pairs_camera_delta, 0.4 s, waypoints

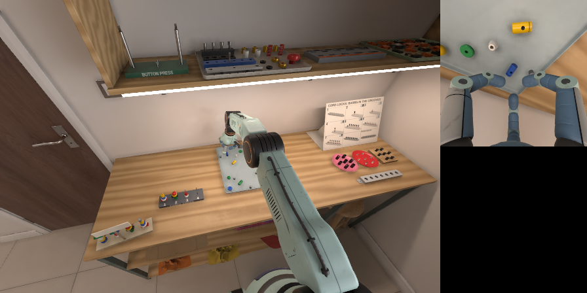R 38 18 997, -10 63 77, -97 10 -21, 32, tips 0 -24 133, 21 12 133, -21 12 133. Base. Camera 774, 0 -71 -71

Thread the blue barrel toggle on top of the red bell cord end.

position x=-1 y=+33 z=+34 grip=+1 thumb thumb_x=+0 thumb_y=+0 thumb_z=+0 index index_x=+0 index_y=+0 index_z=+0 middle middle_x=+0 middle_y=+0 middle_z=+0 | base forward=+0 left=+0 turn_left=+0.0
